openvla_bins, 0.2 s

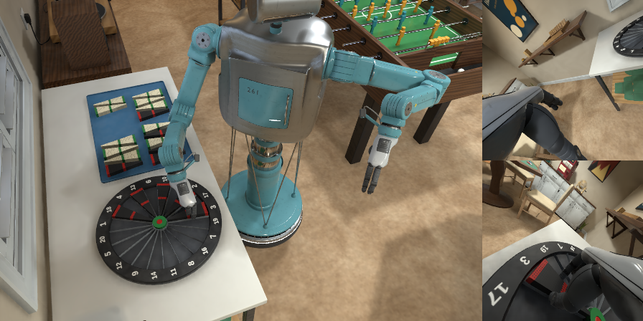R -176 178 1323, 1 66 75, 36 70 -62, 17, tips 15 25 124, 15 68 125, 7 45 63. L 391 45 1154, -3 67 74, 32 -70 64, 96, tips 15 12 123, 21 -106 124, 4 -106 125. Base. Camera 1149, 3 -67 -74

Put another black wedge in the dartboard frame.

128 130 130 126 123 132 5 128 128 128 128 128 128 128 128 128 128 128 128 128 128 128 255 128 128 128 128 128 128 128 128 128 128 128 128
